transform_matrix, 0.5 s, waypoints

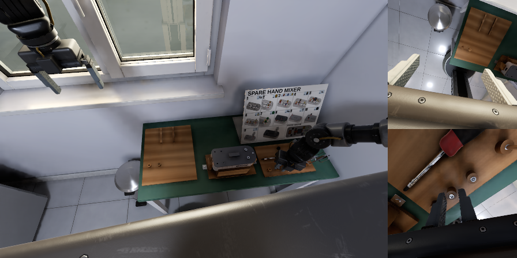R 312 -478 38, 0 0 -100, -54 -84 0, 22. L 531 252 482, 0 0 -100, 0 -100 0, 110. Base. Camera 119 -13 801, 54 -10 -84, -18 -98 0
right matrix: 0.845 -0.535 -0.001 0.312 -0.535 -0.845 0.001 -0.478 -0.001 0.000 -1.000 0.038; gripper: 0.022
left matrix: 1.000 0.000 0.000 0.531 0.000 -1.000 0.000 0.252 0.000 0.000 -1.000 0.482; gripper: 0.110
base: 0.000 0.000 0.000

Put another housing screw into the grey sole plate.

right matrix: 0.844 -0.536 0.000 0.313 -0.536 -0.844 0.001 -0.478 -0.001 0.000 -1.000 0.038; gripper: 0.000
left matrix: 1.000 0.000 0.000 0.531 0.000 -1.000 -0.001 0.252 0.000 0.001 -1.000 0.481
